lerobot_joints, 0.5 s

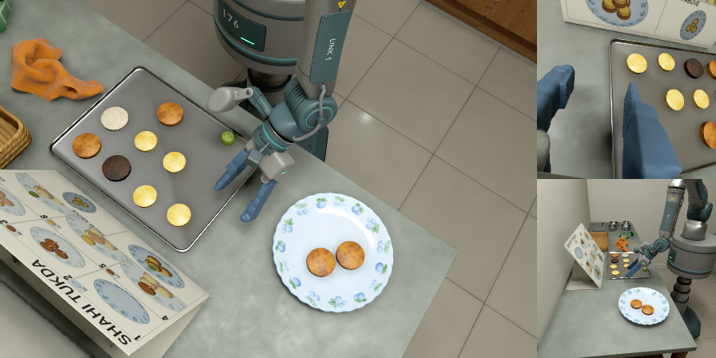R joints -45 47 122 -105 39 -23, 498 250 892, 64 -23 -73, -24 -97 9, 68. Torso joints 262. Camera 761 487 1745, -36 -19 -91, -63 77 8
{"j1.pos": -44.9, "j2.pos": 47.0, "j3.pos": 122.3, "j4.pos": -104.5, "j5.pos": 39.5, "j6.pos": -22.5, "grip.pos": 75, "t1.pos": 262.0}

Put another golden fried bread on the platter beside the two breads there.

{"j1.pos": -31.1, "j2.pos": 46.0, "j3.pos": 126.2, "j4.pos": -110.5, "j5.pos": 40.3, "j6.pos": -18.0, "grip.pos": 75, "t1.pos": 262.0}
